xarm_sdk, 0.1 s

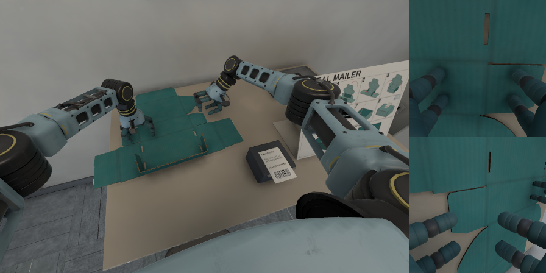R 599 -187 48, -1 62 -79, -2 79 62, 39, tips 19 -28 112, 19 28 112, -19 27 112, -19 -27 112. L 592 87 16, 0 0 -100, -2 100 0, 76, tips 18 46 131, 19 -46 131, -19 -46 131, -19 46 131. Base. Head -20 54. Camera 120 -26 564, 55 -20 -81, -34 -94 0
right.set_servo_cartesian([599.0, -187.2, 48.2, 141.8, 0.2, -179.0])
right.set_gripper_position(296)
right.move_thumb(18.6, -27.6, 112.0)
right.move_index(18.6, 27.6, 111.9)
right.move_middle(-18.6, 27.2, 111.9)
right.move_ring(-18.6, -27.3, 111.7)
left.set_servo_cartesian([592.2, 87.2, 16.5, 180.0, 0.2, -179.0])
left.set_gripper_position(576)
left.move_thumb(18.5, 45.8, 130.9)
left.move_index(18.6, -46.0, 130.8)
left.move_middle(-18.6, -45.8, 131.0)
left.move_ring(-18.6, 46.1, 131.0)
base.move(0.0, 0.0, 0.0)
head.move(-20.0, 54.5)

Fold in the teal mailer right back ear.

right.set_servo_cartesian([600.2, -185.9, 47.4, 141.9, 0.2, -179.0])
right.move_thumb(18.6, -27.8, 112.1)
right.move_index(18.6, 27.7, 111.8)
right.move_middle(-18.6, 27.6, 112.2)
right.move_ring(-18.6, -27.6, 111.7)
left.set_servo_cartesian([591.7, 87.7, 8.1, 180.1, 0.1, -179.1])
left.move_thumb(18.5, 45.7, 130.6)
left.move_index(18.6, -46.4, 130.9)
left.move_middle(-18.6, -46.1, 131.2)
left.move_ring(-18.6, 46.2, 130.8)
base.move(0.2, 0.0, 0.0)
